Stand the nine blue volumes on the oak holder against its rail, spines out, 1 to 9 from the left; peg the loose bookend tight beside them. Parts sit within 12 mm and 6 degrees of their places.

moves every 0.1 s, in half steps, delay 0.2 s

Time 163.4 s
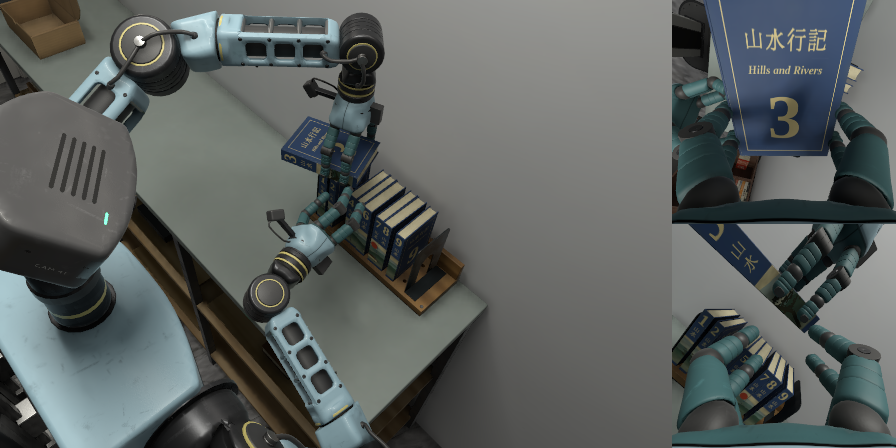C552 R508676403552491585551424460050t519467631i519533631m481533631r481467631e521702296 L515665421500600499544500590099t519557632i519442632m481442632r481558632e438616414

R428482527452492435500
R458468513465494453500
R479456506478496469500
R492452501
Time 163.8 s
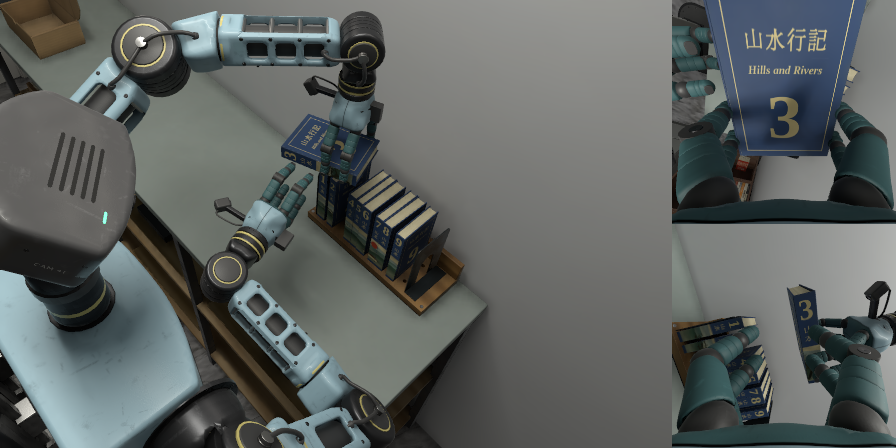C552 R490675411546497589513401490050t519467631i519533631m481533631r481467631e518698311 L515665422500600500544500590099t519557632i519442632m481442632r481558632e439616414

R498456500e508478523
R503470508
R509482519
R516492532
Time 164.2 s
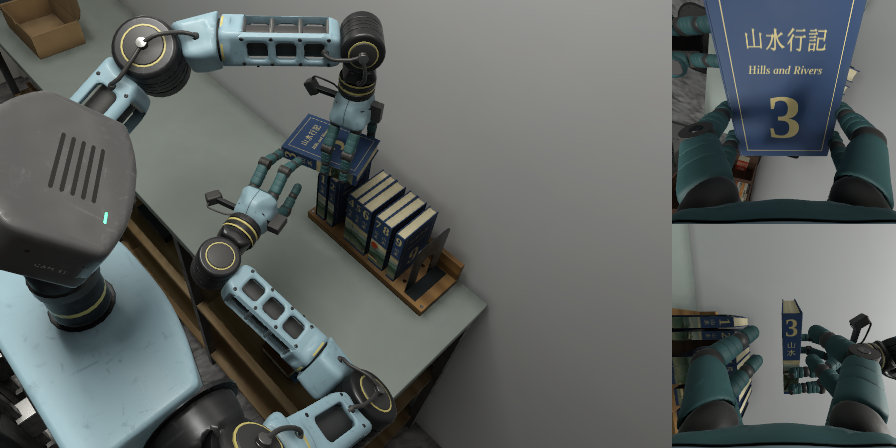C552 R487669412544499590500400499050t519467631i519533631m481533631r481467631e518695316 L515665422500600500544500590099t519557632i519442632m481442632r481558632e439616414

R521496539500500500500
R521498539
R516500532
R509498519
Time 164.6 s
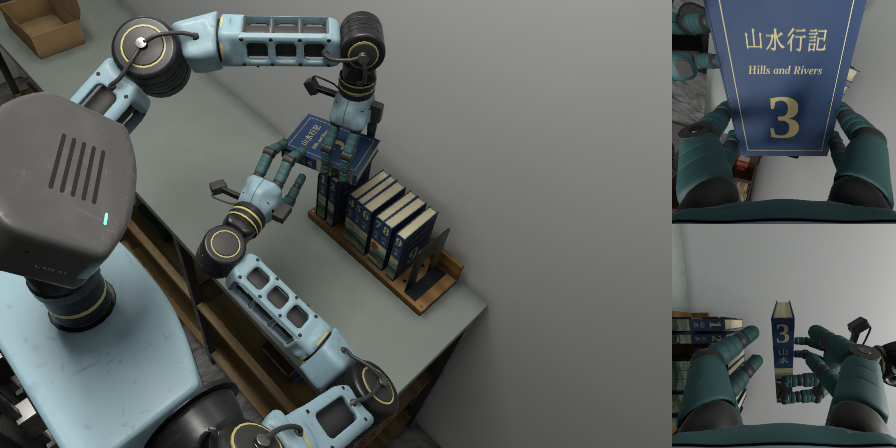C552 R490667416544499590500400499050t519467631i519533631m481533631r481467631e519692319 L515665422500600500544500590099t519557632i519442632m481442632r481558632e439616414

hold
hold
hold
hold
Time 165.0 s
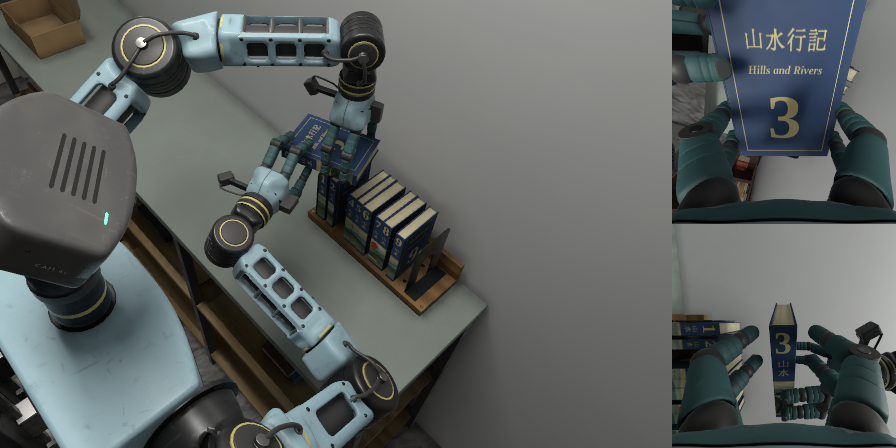C552 R492667421544500590500400500050t519467631i519533631m481533631r481467631e519691320 L515665423500600500544500590099t519557632i519442632m481442632r481558632e439616414

hold
hold
R501500496 L499498494
hold
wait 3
